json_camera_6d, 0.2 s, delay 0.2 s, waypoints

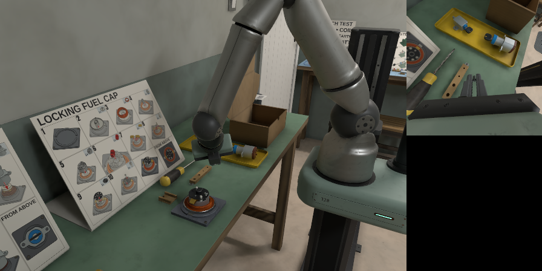R 37 78 986, 12 46 88, 98 -18 -4, 8. Base. Camera 1327, 1 -91 -40
{"arm": {"position": [0.037, 0.078, 0.986], "rotation": [-0.143, -0.867, 0.478, 0.982, -0.183, -0.039], "gripper": 0.008}, "base": [0.000, 0.000, 0.000]}

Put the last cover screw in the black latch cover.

{"arm": {"position": [0.008, 0.089, 0.932], "rotation": [-0.520, -0.557, 0.648, 0.851, -0.398, 0.342], "gripper": 0.008}, "base": [0.000, 0.000, 0.000]}
